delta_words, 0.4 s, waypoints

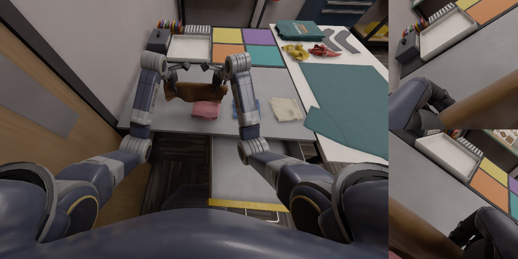R 103 479 517, -11 99 0, 0 0 100, 18, tips 14 26 125, 21 59 127, 5 59 126, -12 58 121, -27 52 110. L -95 478 519, 10 99 0, 0 0 -100, 18, tips 15 -28 124, 21 -63 126, 4 -60 126, -13 -53 122, -28 -55 109. Base. Head 0 60. Camera 1371, 0 87 50, 100 0 0

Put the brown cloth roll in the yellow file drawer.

R left 1 up 1 tipaway 0 close 15t503522493i499487496m500493497r500498499l500500500 L left 1 tipaway 0 close 15t502481494i500512497m501505497r500500500l500500500 B499497500 E501500
